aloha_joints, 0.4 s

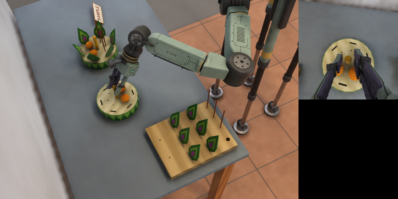R joints -64 90 77 112 113 82 -56, 812 90 853, 56 8 -83, 15 -99 0, 28. Torso joints 553. Base. Camera 933 844 1913, -17 -51 -84, -90 42 -7
[-1.116, 1.575, 1.351, 1.950, 1.981, 1.436, -0.975, 0.23, 0.553, 0.000, 0.000, 0.000]

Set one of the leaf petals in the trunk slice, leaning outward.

[-1.104, 1.603, 1.298, 1.928, 1.937, 1.472, -0.956, 0.23, 0.554, 0.000, 0.000, 0.000]
